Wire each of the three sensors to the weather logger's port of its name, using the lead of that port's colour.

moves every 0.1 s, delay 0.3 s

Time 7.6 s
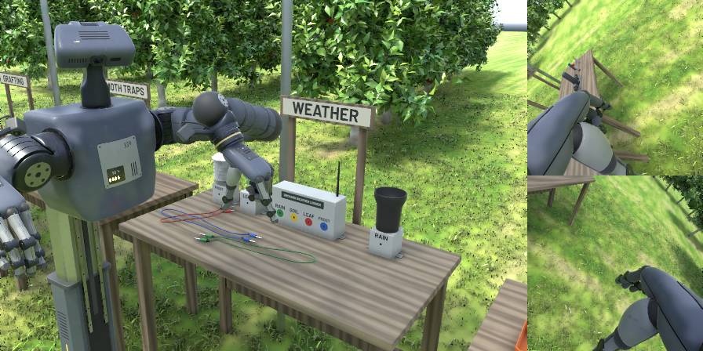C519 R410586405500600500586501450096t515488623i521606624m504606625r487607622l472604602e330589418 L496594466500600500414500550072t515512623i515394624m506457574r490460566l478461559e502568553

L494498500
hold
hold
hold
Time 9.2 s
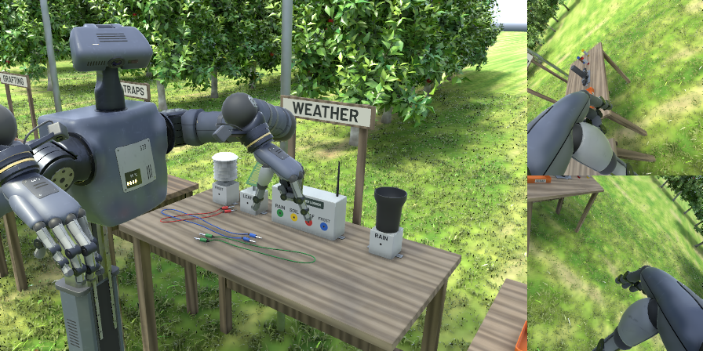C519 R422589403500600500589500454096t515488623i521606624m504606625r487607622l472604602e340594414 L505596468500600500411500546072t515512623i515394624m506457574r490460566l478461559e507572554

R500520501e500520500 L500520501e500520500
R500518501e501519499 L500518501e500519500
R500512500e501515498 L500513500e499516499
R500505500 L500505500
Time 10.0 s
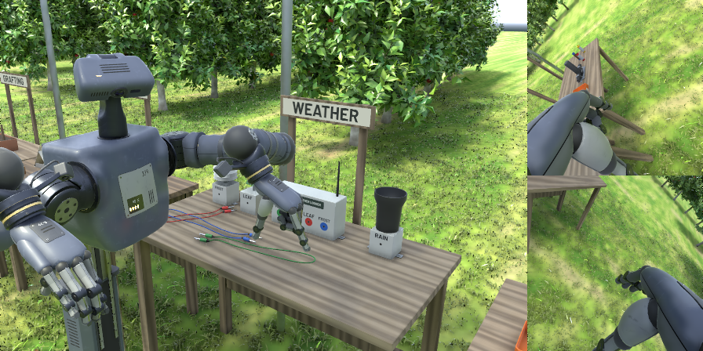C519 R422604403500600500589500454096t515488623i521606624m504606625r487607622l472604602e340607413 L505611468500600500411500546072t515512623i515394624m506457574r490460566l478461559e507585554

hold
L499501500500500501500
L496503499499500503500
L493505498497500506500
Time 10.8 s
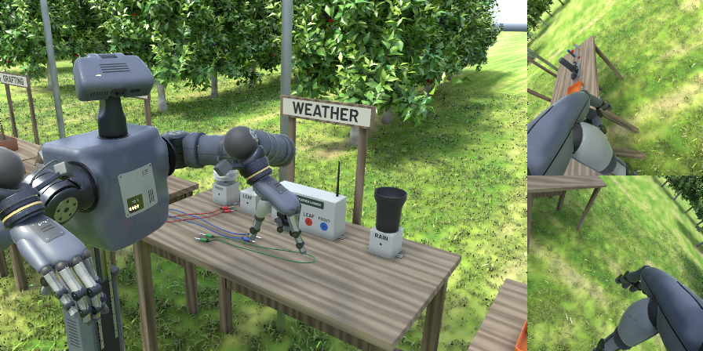C519 R422604403500600500589500454096t515488623i521606624m504606625r487607622l472604602e340607414 L502613467492600496412494546072t515512623i515394624m506457574r490460566l478461559e507588554

L474510495492499521500e503519505
L471508496492498524500e502522505
L469506497492497527500e502524507
L467502498492496531500e501526507
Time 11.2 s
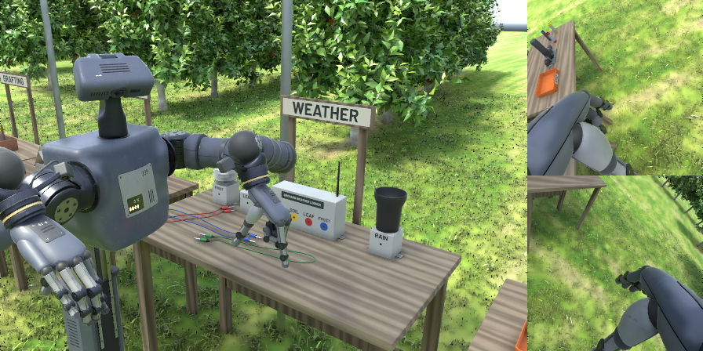C519 R422604403500600500589500454096t515488623i521606624m504606625r487607622l472604602e340607414 L492617464467593486415477547072t515512623i515394624m506457574r490460566l478461559e508594556

L466497499493495534500e500528508
L466491500493494536500e499530510
L468486502494493539500e498531511
L472480505495492543500e497533514
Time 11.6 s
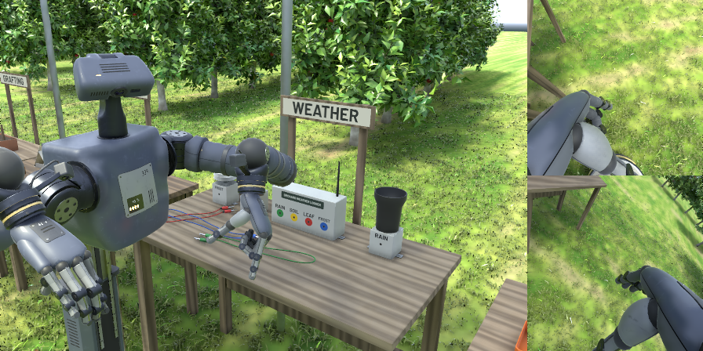C519 R422604403500600500589500454096t515488623i521606624m504606625r487607622l472604602e340607414 L476617462431568473429447547072t515512623i515394624m506457574r490460566l478461559e508605559

L477473508497492546500e495535515
L485468511499492549500e492537516
L494464514500493551500e490537518
L504462517502493553500e488537520
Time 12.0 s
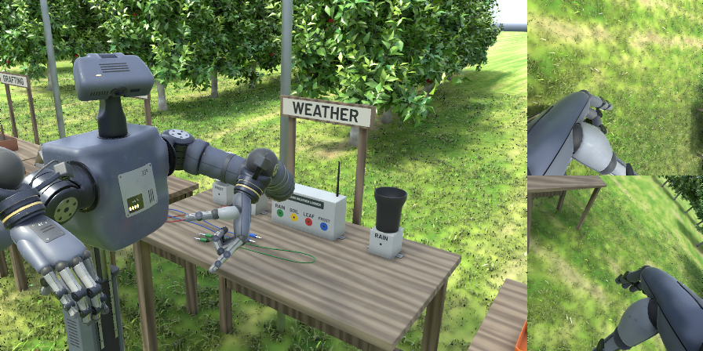C519 R422604403500600500589500454096t515488623i521606624m504606625r487607622l472604602e340607414 L463606463409513460468417546072t515512623i515394624m506457574r490460566l478461559e507619564

L515462520504494556500e485538522
L526464523506496558500e482538523
L537469527507498560500e479537525
L547476530507501561500e477536527
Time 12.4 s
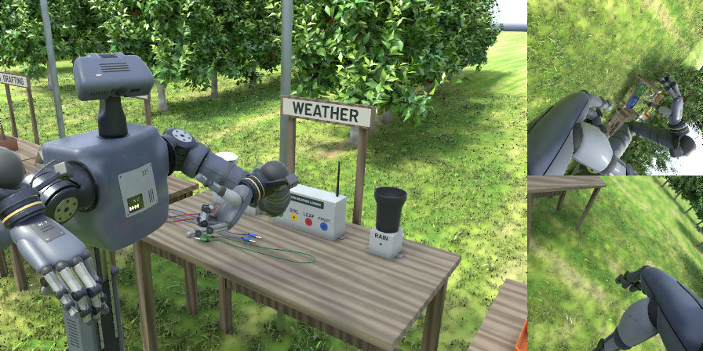C519 R422604403500600500589500454096t515488623i521606624m504606625r487607622l472604602e340607414 L464588470431448450532416543072t515512623i515394624m506457574r490460566l478461559e502635573

L554484533507504562500
L559493535506506563500
L560501536505507564500
L555508532503508562500e472523527
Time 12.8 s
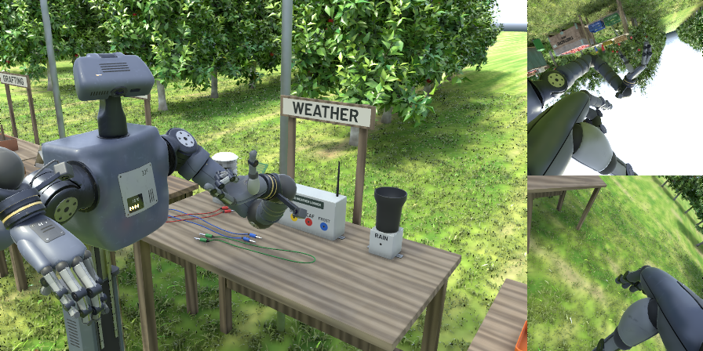C519 R422604403500600500589500454096t515488623i521606624m504606625r487607622l472604602e340607414 L486575482496419442588470536072t515512623i515394624m506457574r490460566l478461559e493650585

L543510523502506555500e477517519
L528508510502503544500e484512508
L515503500503500534500
L507501494506497527500
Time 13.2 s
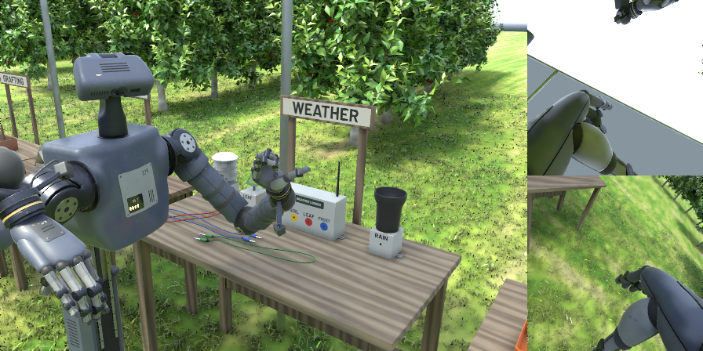C519 R422604403500600500589500454096t515488623i521606624m504606625r487607622l472604602e340607414 L511579496554447434582551526072t515512623i515394624m506457574r490460566l478461559e482659596

L507502496507496523500
L515507507506495525500e495505492
L531519526504495534500e485511498
L543533544500496541500e476515508
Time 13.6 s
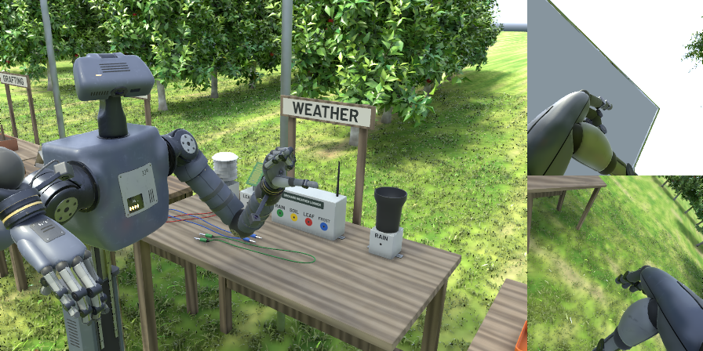C519 R422604403500600500589500454096t515488623i521606624m504606625r487607622l472604602e340607414 L517581495572480433552579533072t515512623i515394624m506457574r490460566l478461559e480661594

L545542555495495543500e470516515
L539546561492494541500e467515517
L531546564490494539500e466514518
L523546565489493537500e466511518
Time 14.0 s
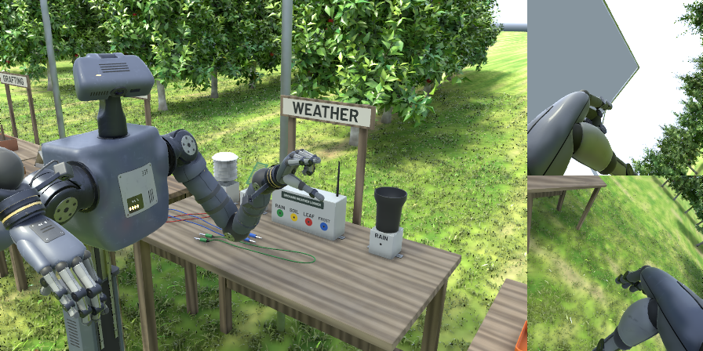C519 R422604403500600500589500454096t515488623i521606624m504606625r487607622l472604602e340607414 L533596511575523437500594534072t515512623i515394624m506457574r490460566l478461559e471666597

L515545565489492535500e466509518
L506543565489492533500e466506518
L499540565489492531500e467504519
L493537564489491529500
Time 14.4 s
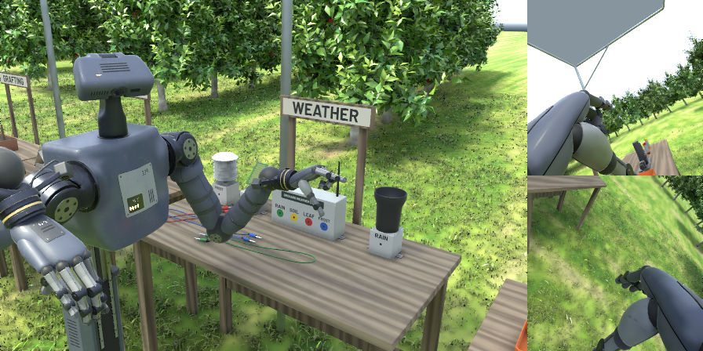C519 R422604403500600500589500454096t515488623i521606624m504606625r487607622l472604602e340607414 L542616539559550437447583516072t515512623i515394624m506457574r490460566l478461559e457671606

L489534562490490528500
L485532561491489525500
L482531562493487523500
L480532563494486521500
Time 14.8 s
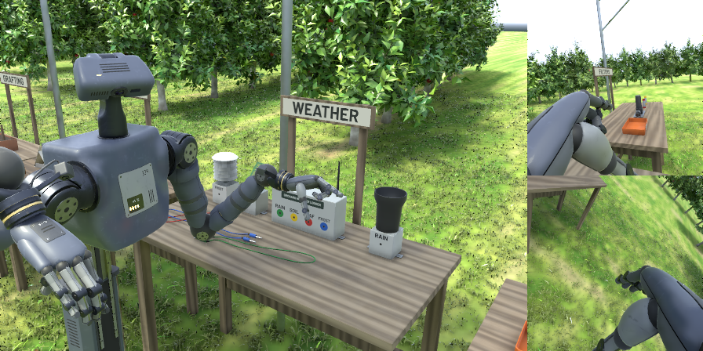C519 R422604403500600500589500454096t515488623i521606624m504606625r487607622l472604602e340607414 L539633566542562433415553496072t515512623i515394624m506457574r490460566l478461559e442672614

L478532565496485518500
L475532567498484516500
L472530569500484515500
L469528570501484514500e459485511
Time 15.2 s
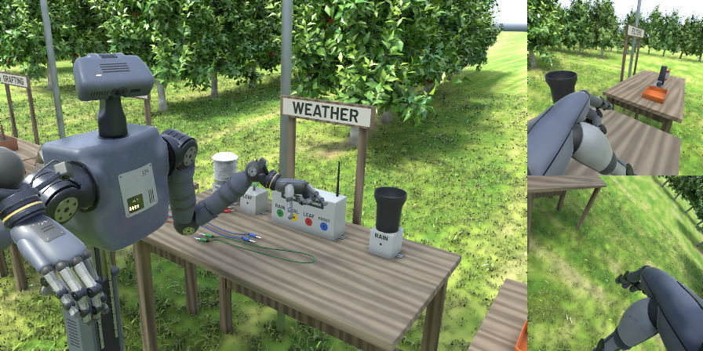C519 R422604403500600500589500454096t515488623i521606624m504606625r487607622l472604602e340607414 L529647593535567434406523474072t515512623i515394624m506457574r490460566l478461559e425670620

L466525569503483512500e459483510
L463520566505483510500e460483507
L461515562505485509500e464482506
L461510558506486509500e468481505
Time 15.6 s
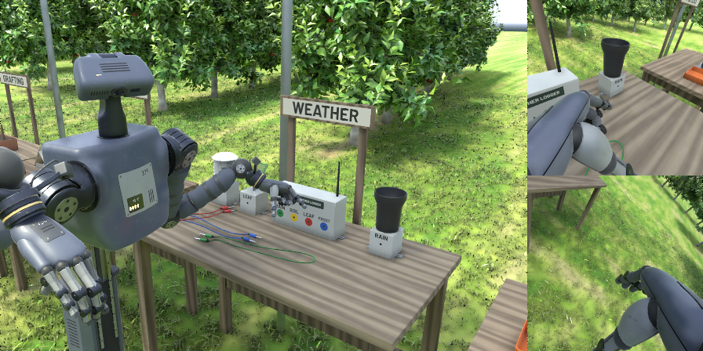C519 R422604403500600500589500454096t515488623i521606624m504606625r487607622l472604602e340607414 L515659622535574443412505452072t515512623i515394624m506457574r490460566l478461559e407664624

L462506554506487508500e471481504
R500500500 L463502548506488507500e473482502
L464499543506489506500e476483502
L466496537505491505500e479484501
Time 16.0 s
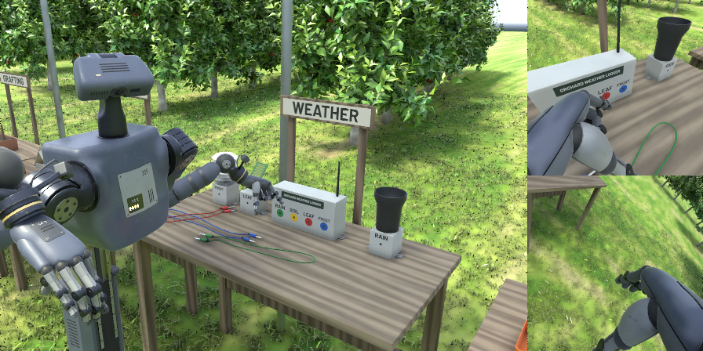C519 R422604403500600500589500454096t515488623i521606624m504606625r487607622l472604602e340607414 L498664648536582456424499435072t515512623i515394624m506457574r490460566l478461559e393656626

L470494532505492504500e482485501
L474494528505493504500
L478494523504494504500
L482494518503495503500
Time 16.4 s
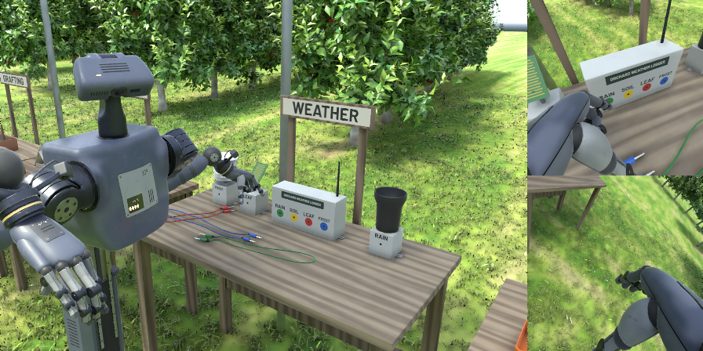C519 R422604403500600500589500454096t515488623i521606624m504606625r487607622l472604602e340607414 L483663664535588468435499424072t515512623i515394624m506457574r490460566l478461559e384649626

L486495514502496502500
L490496509502497501500
L494498505
hold
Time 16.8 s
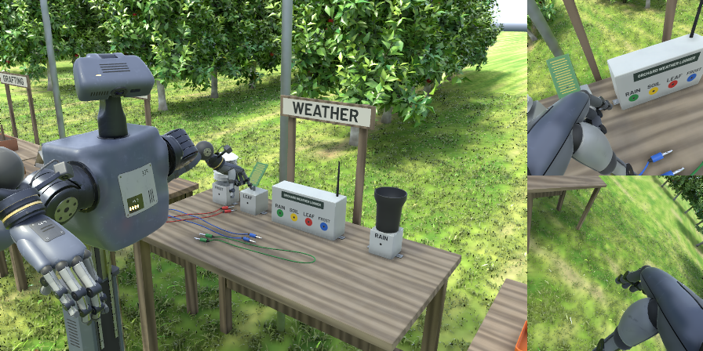C519 R422604403500600500589500454096t515488623i521606624m504606625r487607622l472604602e340607414 L475660673533591475441499420072t515512623i515394624m506457574r490460566l478461559e380645627

hold
hold
L500508493t500492502i500508502e502509491
L499517485t500488502i500511502e505520479
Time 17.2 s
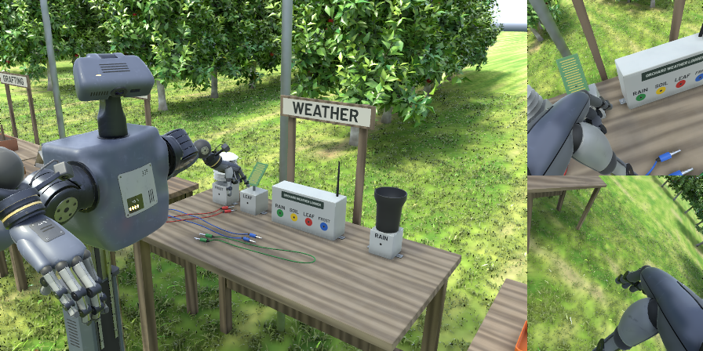C519 R422604403500600500589500454096t515488623i521606624m504606625r487607622l472604602e340607414 L473660674533591476442500419072t515512623i515394624m506457574r490460566l478461559e379645626

L498527477t500489501i500513501e502523469
L497533472t500491498i500511494e492512467
L496537469t500491493i500510489e480495472
L496538469t500489487i501511483e475485479
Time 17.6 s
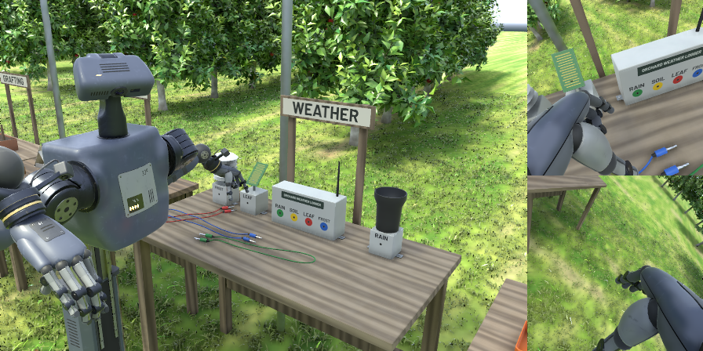C519 R422604403500600500589500454096t515488623i521606624m504606625r487607622l472604602e340607414 L473667669533591476442500419054t515501625i515406626m506457574r490460566l478461559e380651618

L496538471t501489485i501510488e478483486
L497536474t501489489i501510494e483484491
L498530483t501488494i501510499e489487498
L499523492i501511500e495491503
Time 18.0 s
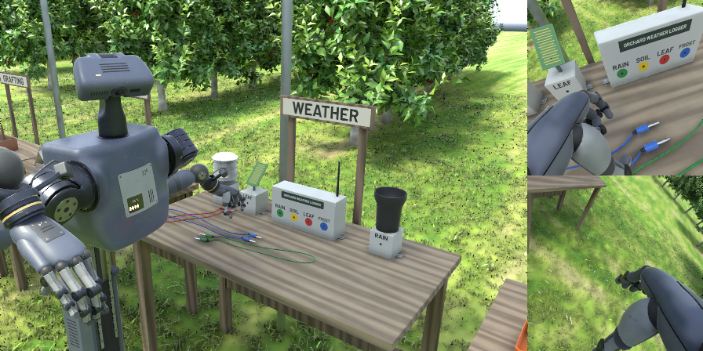C519 R422604403500600500589500454096t515488623i521606624m504606625r487607622l472604602e340607414 L471683656533591476442500419032t516487612i516423609m506457574r490460566l478461559e371647608

L500512497t501490499i501505500e498496503
Li501504500e500499502
L499500500t500499500i500503499
Lt500498497i502511495m500500498r500499498l501499499
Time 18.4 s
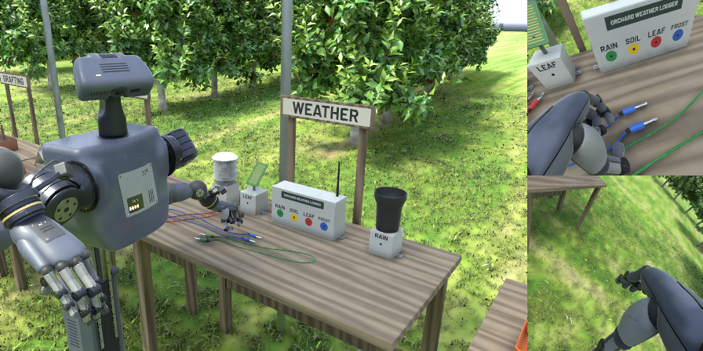C519 R422604403500600500589500454096t515488623i521606624m504606625r487607622l472604602e340607414 L471693651533591476442500419014t517474607i518434608m506457574r490460566l478461559e368643608

Lt500499500i500501500m500500501r500499500l501500500
L501501500t500499500i500500501m500500501r500500501
L506504499t500501501i499496502l500500501e504501506
L512508496t500502500i499496500e507502511
